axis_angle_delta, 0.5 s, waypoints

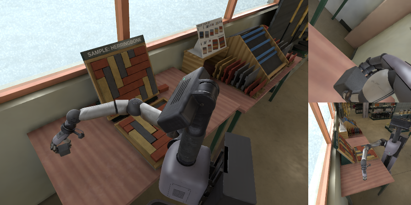R 646 -16 892, 0 0 -100, 64 77 0, 43, tips 14 12 105, 17 67 105, 3 67 105, -11 67 102. Base. Camera 82 379 1720, 19 -72 -66, -95 -30 6

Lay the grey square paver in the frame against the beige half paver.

position: -8.4 -8.3 2.8; rotation: 0.00 0.00 1.00 20.9; gripper: 2.8; thumb: 0.0 3.0 -0.9; index: 0.0 -1.8 -0.3; middle: 0.0 -1.0 -0.2; ring: 0.0 -0.4 -0.1
